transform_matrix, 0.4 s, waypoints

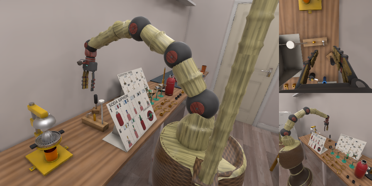R 765 -136 263, 2 16 -99, 99 -13 0, 58. Base. Camera 66 613 652, 35 -85 -39, -91 -41 7
matrix: 0.132 0.991 0.018 0.765 0.978 -0.133 0.162 -0.136 0.163 -0.004 -0.987 0.263; gripper: 0.058
base: 0.000 0.000 0.000

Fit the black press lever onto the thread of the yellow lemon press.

matrix: -0.114 0.993 0.002 0.793 0.993 0.114 0.001 -0.233 0.001 0.002 -1.000 0.210
